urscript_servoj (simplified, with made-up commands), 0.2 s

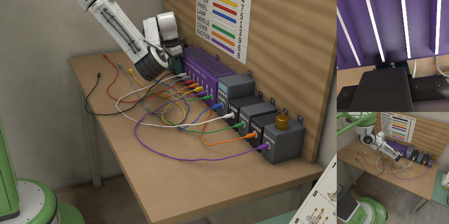R joints 51 43 -109 122 30 -98 71, 730 121 902, 20 0 -98, 1 -100 0, 12. Torso joints 551. Base. Camera 121 -1336 1553, 32 82 -48, 93 -37 -2
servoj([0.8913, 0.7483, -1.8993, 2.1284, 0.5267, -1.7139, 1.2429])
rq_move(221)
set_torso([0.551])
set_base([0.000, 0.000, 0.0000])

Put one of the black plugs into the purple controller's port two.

servoj([0.8920, 0.7471, -1.9025, 2.1314, 0.5269, -1.7187, 1.2460])
rq_move(181)
set_base([0.000, 0.000, -0.0001])
